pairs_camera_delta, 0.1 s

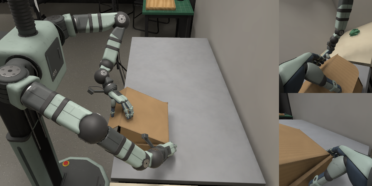R 99 242 1059, -23 21 95, 94 -21 27, 81, tips 13 -11 103, 18 90 104, 3 89 105, -11 90 102. L -85 102 1057, 8 98 18, -83 -3 55, 78, tips 13 6 104, 18 -84 105, 3 -84 106, -11 -85 102. Base. Camera 1702, 0 -78 -63

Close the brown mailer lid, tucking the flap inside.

R: position x=+0 y=+0 z=+0 thumb thumb_x=+0 thumb_y=+0 thumb_z=+1 index index_x=+0 index_y=+0 index_z=+0 middle middle_x=+0 middle_y=+0 middle_z=+0 ring ring_x=+0 ring_y=+0 ring_z=+0 | L: position x=+4 y=+4 z=+3 rotation rx=-1.0 ry=+0.9 rz=-1.1 grip=-1 thumb thumb_x=+0 thumb_y=+0 thumb_z=+0 index index_x=+0 index_y=+0 index_z=+0 middle middle_x=+0 middle_y=+0 middle_z=+0 ring ring_x=+0 ring_y=+0 ring_z=+0 | base forward=+0 left=+0 turn_left=+0.0
